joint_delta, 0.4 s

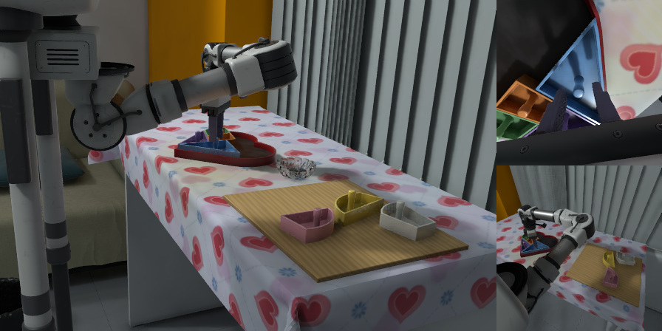R joints 7 108 -89 111 -73 84 -47, 532 353 67, 0 1 -100, -49 -87 -1, 38. Torso joints 618. Base. Camera 284 -1081 456, 22 92 -31, 97 -22 4

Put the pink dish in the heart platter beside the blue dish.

R572492572531519556479500
